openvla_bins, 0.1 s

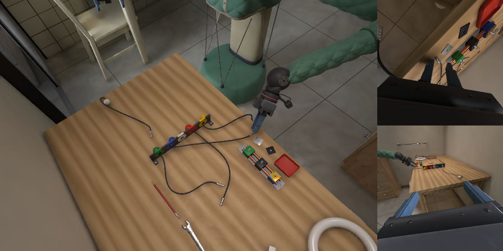R -387 -595 1197, 37 86 -36, -92 28 -27, 110. L 267 10 966, -34 89 31, -13 28 -95, 30. Camera 1642, -10 -50 -86

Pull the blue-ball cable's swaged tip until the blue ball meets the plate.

128 127 128 128 128 128 255 126 118 119 126 135 126 59
